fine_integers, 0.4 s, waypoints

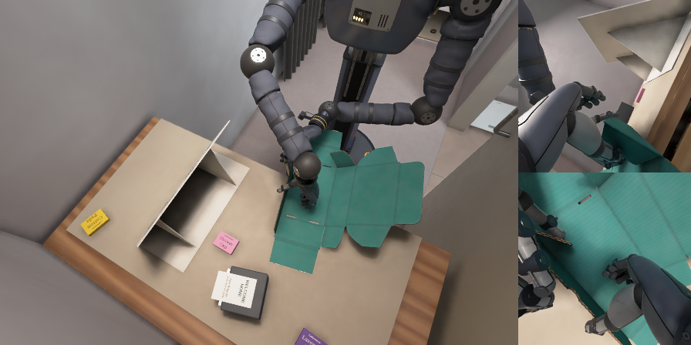R 568 -47 873, 23 -53 -81, -32 75 -58, 81, tips 15 -4 124, 21 90 126, 4 93 125, -13 91 122, -28 93 108. L 469 -85 909, 85 12 -52, -49 53 -69, 88, tips 13 5 124, 21 -98 126, 4 -98 125, -12 -99 121, -28 -98 105. Base. Camera 946 64 1782, -40 -24 -89, -41 91 -7
56814,-4742,87350,-5708,28223,-9021,8083,1478,-408,12402,2065,9017,12580,388,9335,12484,-1267,9150,12158,-2803,9306,10773,46904,-8509,90934,-10992,18473,-4749,8779,1268,470,12417,2102,-9835,12568,380,-9783,12500,-1218,-9876,12149,-2754,-9839,10544,0,0,0

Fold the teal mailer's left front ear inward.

56878,-5235,86517,-5664,28132,-9382,8317,1493,-126,12468,2138,9591,12644,407,9591,12537,-1271,9129,12159,-2796,9434,10752,43407,-7386,90969,-10987,18490,-4762,8691,1433,335,12418,2114,-9792,12473,376,-9765,12500,-1222,-9858,12152,-2741,-9826,10549,6,0,-8
